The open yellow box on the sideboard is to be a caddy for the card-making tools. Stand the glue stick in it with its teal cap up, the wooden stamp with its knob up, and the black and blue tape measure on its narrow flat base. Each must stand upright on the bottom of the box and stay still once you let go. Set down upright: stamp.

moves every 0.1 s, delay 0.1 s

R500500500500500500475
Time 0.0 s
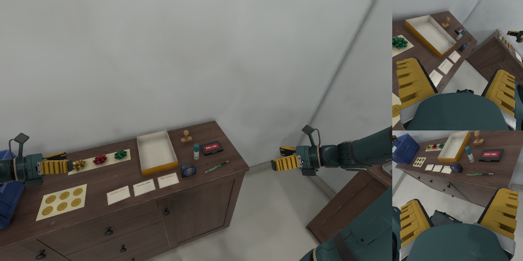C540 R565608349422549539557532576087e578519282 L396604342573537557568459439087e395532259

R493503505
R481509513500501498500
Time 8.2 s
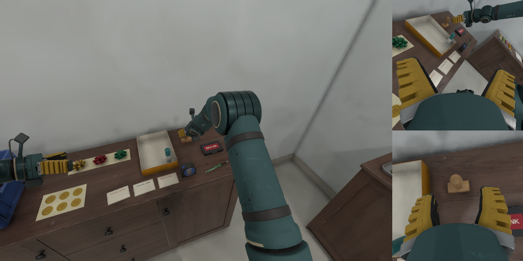C540 R488644424475573563593500536063e520552334 L396604342573537557568459439087e395532259

hold
hold
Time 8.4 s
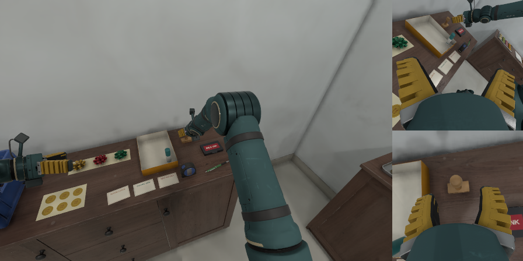C540 R488644425475573564593500536063e519552334 L396604342573537557568459439087e395532259

R496511509
R492521517
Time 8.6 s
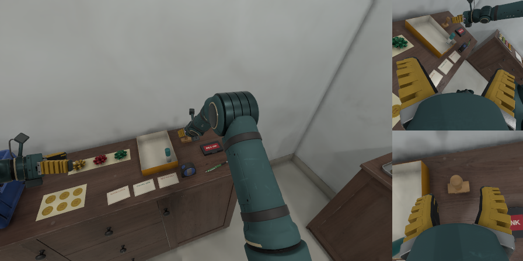C540 R488645425475573564593500536063e518552334 L396604342573537557568459439087e395532259

R491526522
R492522520
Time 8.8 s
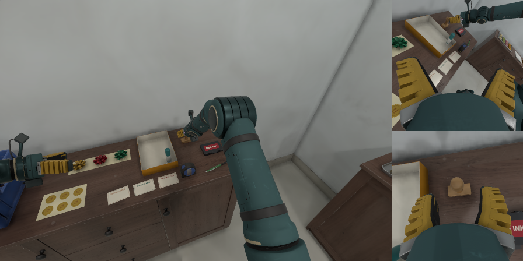C540 R486649428475573564593500536063e519558337 L396604342573537557568459439087e395532259

R494517516
R496512511500500500460
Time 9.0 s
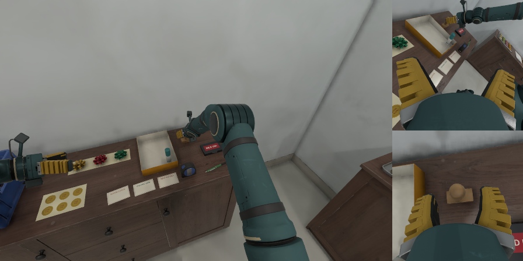C540 R484654432475573564593500536063e520565340 L396604342573537557568459439087e395532259

R498507506500500500460
R499503503500500500460
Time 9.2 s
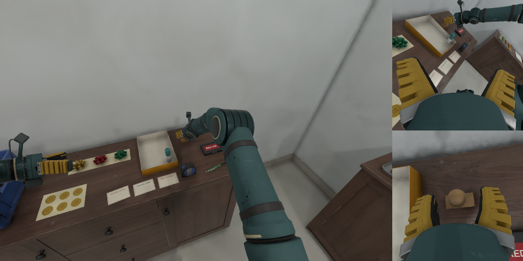C540 R483657435475573564593500536063e521570342 L396604342573537557568459439087e395532259

hold
hold
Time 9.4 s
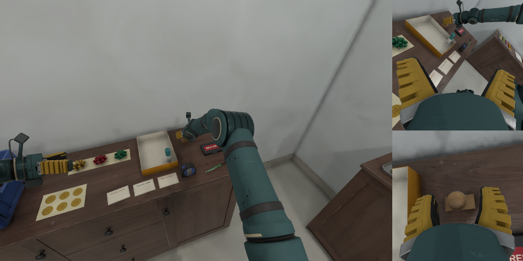C540 R483657436475573564593500536063e522571342 L396604342573537557568459439087e395532259

R500500500500500500460
R500500500500500500474
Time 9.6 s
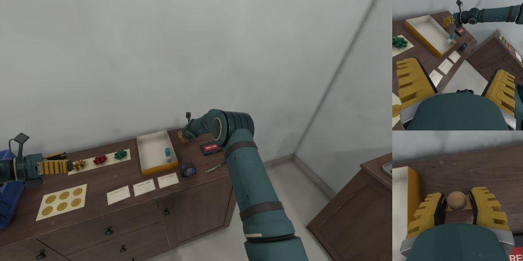C540 R483657436475573564593500536027e522571343 L396604342573537557568459439087e395532259

hold
hold
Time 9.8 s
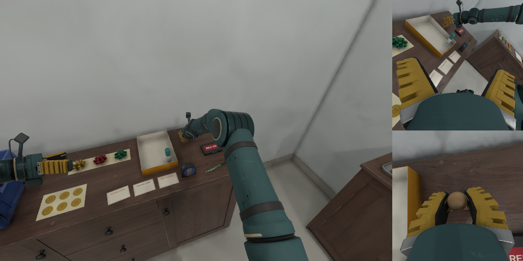C540 R483657436475573564593500536025e522571342 L396604342573537557568459439087e395532259

hold
hold
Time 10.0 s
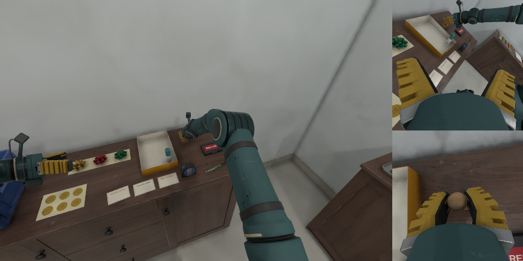C540 R483657436475573564593500536020e522571343 L396604342573537557568459439087e395532259

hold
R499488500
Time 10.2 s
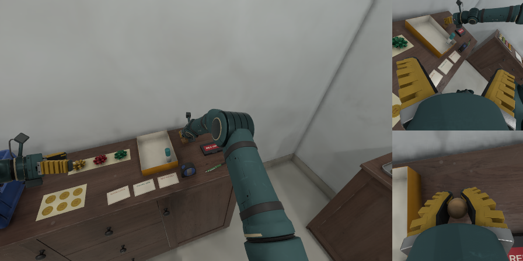C540 R483657436475573564593500536013e522571342 L396604342573537557568459439087e395532259

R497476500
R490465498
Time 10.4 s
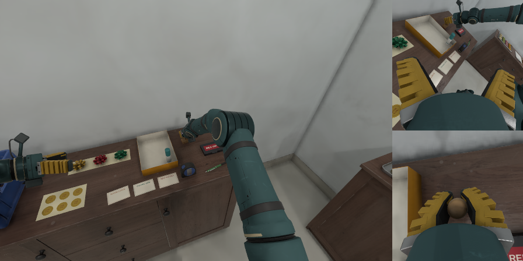C540 R483656436475573564593500536013e522570342 L396604342573537557568459439087e395532259

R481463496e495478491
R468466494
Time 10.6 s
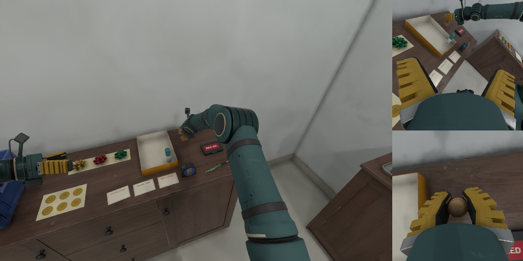C540 R481649436475573564593500536018e523566341 L396604342573537557568459439087e395532259

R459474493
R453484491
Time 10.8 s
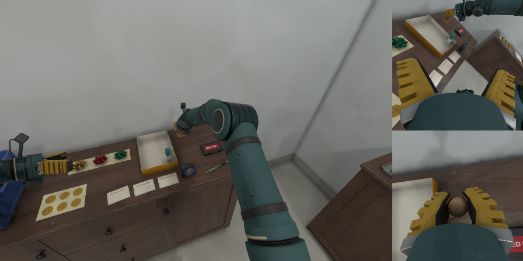C540 R475641434475573564593500536018e520562339 L396604342573537557568459439087e395532259

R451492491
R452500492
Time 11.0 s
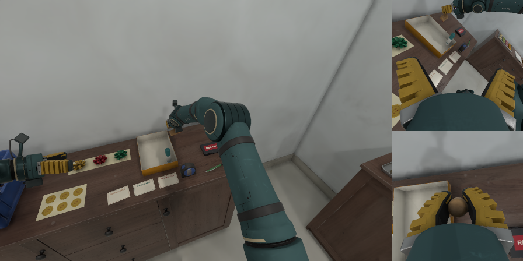C540 R465638432475573564593500536018e515561337 L396604342573537557568459439087e395532259

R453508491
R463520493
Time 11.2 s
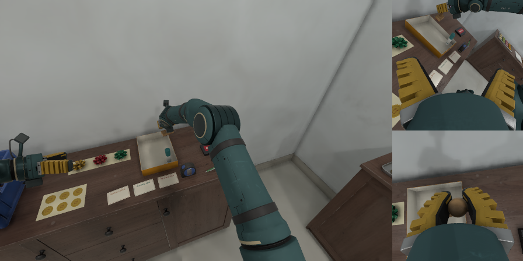C540 R455637431475573564593500536018e508563336 L396604342573537557568459439087e395532259

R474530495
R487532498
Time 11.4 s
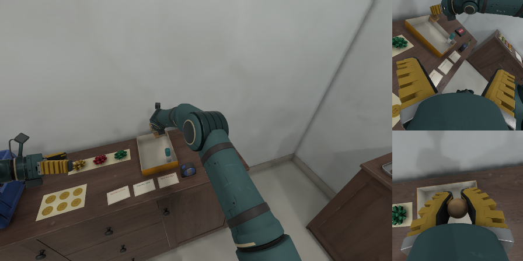C540 R446641429475573564593500536006e502568336 L396604342573537557568459439087e395532259

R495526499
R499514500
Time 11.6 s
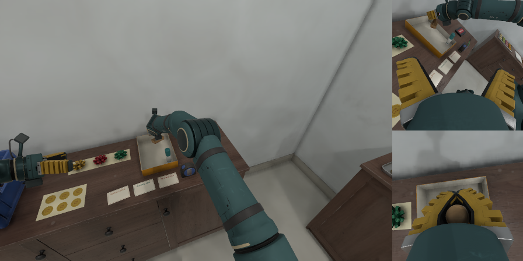C540 R443648428476573563593500536000e498573336 L396604342573537557568459439087e395532259

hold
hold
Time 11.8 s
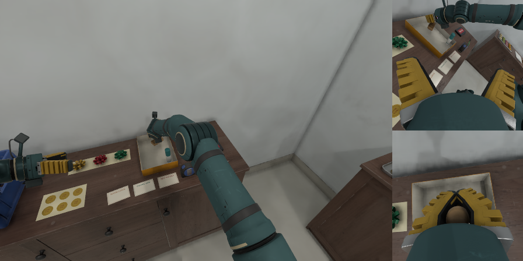C540 R443652428475573564593500536000e497576336 L396604342573537557568459439087e395532259

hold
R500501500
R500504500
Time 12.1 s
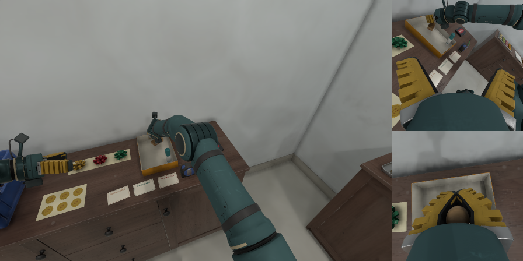C540 R443652428475573564593500536000e497576336 L396604342573537557568459439087e395532259

R500505500
R500505500
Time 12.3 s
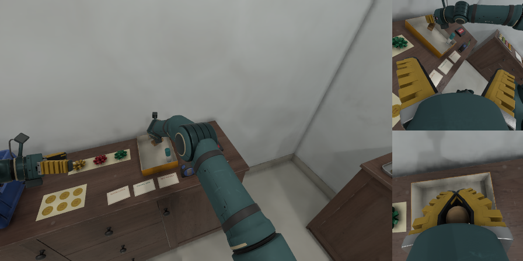C540 R443652428475573564593500536000e497576336 L396604342573537557568459439087e395532259

R500505500
R500506500
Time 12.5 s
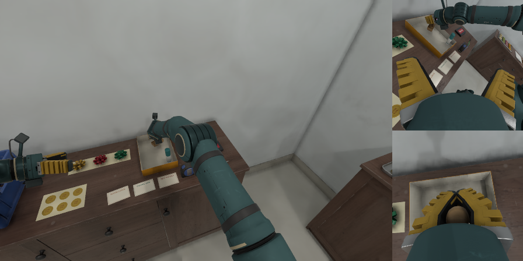C540 R443654428475573564593500536000e497577336 L396604342573537557568459439087e395532259

R500506500
R500505500
